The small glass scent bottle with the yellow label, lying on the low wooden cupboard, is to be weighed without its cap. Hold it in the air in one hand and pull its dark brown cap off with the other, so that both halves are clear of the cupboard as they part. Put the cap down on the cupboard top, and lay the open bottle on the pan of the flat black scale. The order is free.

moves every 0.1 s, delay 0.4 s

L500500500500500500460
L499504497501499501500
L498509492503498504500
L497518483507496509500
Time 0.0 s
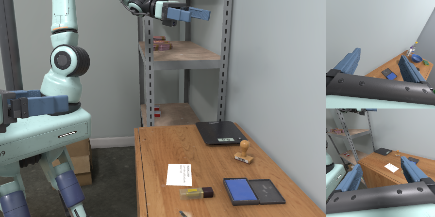C519 R445544380567514573575492434094e368491383 L525508469577516439438501422094e413467519

L496526474511493515500
L494533466515490521500
L492537461517487526500
L490539456518485529500
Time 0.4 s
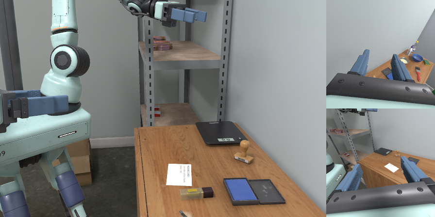C519 R445544380567514573575492434094e368491383 L524510468578518440439502421054e413467519

L488540454518483531500
L484544450516481531500
L481549445513478529500
L479555443509476522500
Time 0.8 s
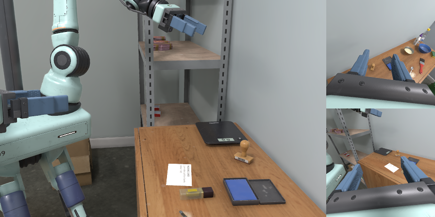C519 R445544380567514573575492434094e368491383 L523518460577539450445501417054e415466517

L479558443505475513500
L480561446501475502500
L480562447498476492500
L480564449497478485500
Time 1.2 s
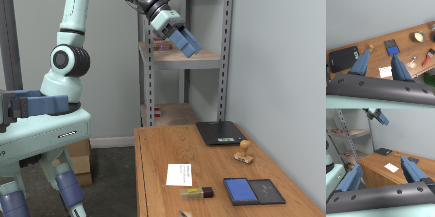C519 R445544380567514573574492434094e368491383 L519533442565572475464500407054e432467513

L480565449497480480500
L481566450498483481500
L481567450499486485500
L483566452499490493500
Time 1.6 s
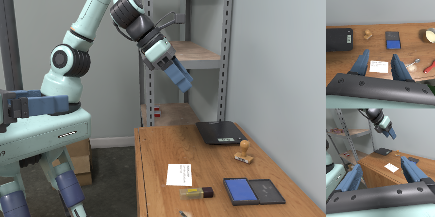C519 R445544380567514573574492434094e368491383 L513552426566575495490502401054e458476498

L485564455499495501500
L490557463499498505500
L495550472499500506500
L499540481499500505500
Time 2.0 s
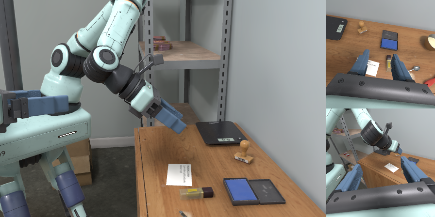C519 R445544380567514573574492434094e368491383 L508572410578563507508501400054e473494473

L501530489
L502519495
L502511498
hold
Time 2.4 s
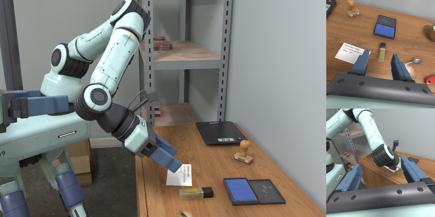C519 R445544380567514573575492434094e368491383 L505590399575565509511500401054e475510456

hold
hold
hold
L502503500
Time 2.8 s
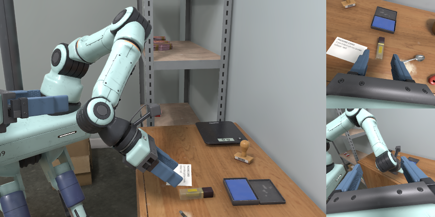C519 R445544380567514573575492434094e368491383 L505596397574567509511500401054e476516453

L505508500
L510515501
L514521502
L515523502
L515523501
L513520501
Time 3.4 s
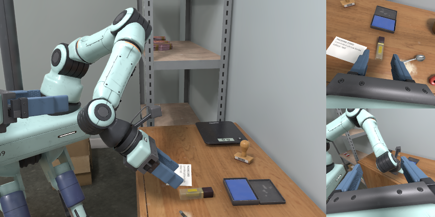C519 R445544380567514573575492434094e368491383 L506596397574567508511500401054e476516453

L510517501
L507512501
L504509501
hold
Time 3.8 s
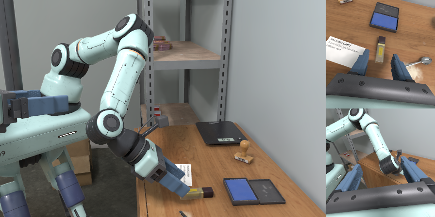C519 R445544380567514573575492434094e368491383 L510603397574567508511500401054e478521452

L501503500
hold
hold
hold
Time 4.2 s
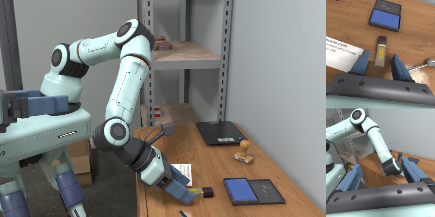C519 R445544380567514573575492434094e368491383 L513608397574567508511500401054e478524452

R500500500500500500462 L500500500500500500460
L500500500500500500460
L500500500500500500460
L500500500500500500490
L500496500500500500490
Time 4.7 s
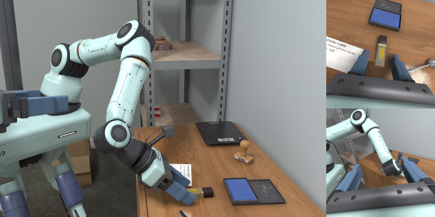C519 R445544380567514573575492434094e368491383 L513608397574567508511500401054e479524452

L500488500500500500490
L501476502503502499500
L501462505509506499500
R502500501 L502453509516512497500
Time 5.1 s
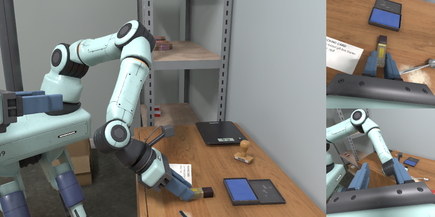C519 R445544380567514573575492434056e368491383 L513608397574567508511500401021e479524452

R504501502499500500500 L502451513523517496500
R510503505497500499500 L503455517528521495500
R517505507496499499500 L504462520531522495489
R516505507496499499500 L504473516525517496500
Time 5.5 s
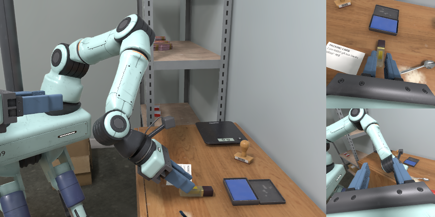C519 R445544380567514573575492434056e368491383 L513601398575566509508504400022e478520453

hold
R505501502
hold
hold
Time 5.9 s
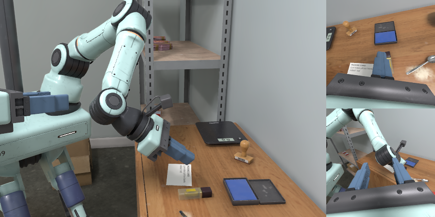C519 R448545381566515573575489434056e369491383 L514587403580560510488532406000e476510457

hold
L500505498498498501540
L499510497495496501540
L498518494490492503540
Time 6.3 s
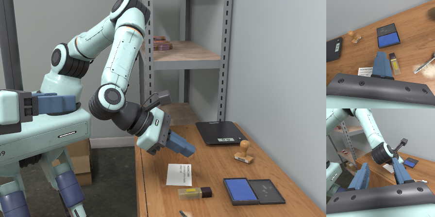C519 R450545382566516573575488435056e370491383 L515585405581558511483541410000e475507459

L498523492485489504522
L497526490481486506500
L496528489479484506500
L496527489479484506500
L497527490480485506500
